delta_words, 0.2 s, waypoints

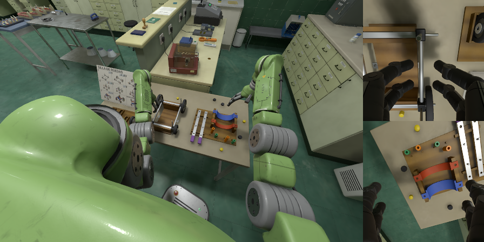R 345 524 447, 0 100 0, -82 0 57, 126, tips 18 -74 147, 18 74 147, -18 74 147, -18 -74 147. L -207 649 548, 0 100 0, -95 0 31, 30, tips 19 23 146, 18 -23 147, -18 -23 147, -18 23 147. Base. Head 30 55. Camera 794, 0 83 56, 100 0 0

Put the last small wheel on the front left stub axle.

R right 0r500500500 L left 51 down 12 away 5 ccw 1 open 1t500500500i500499500m500499500r500501500 B500500500
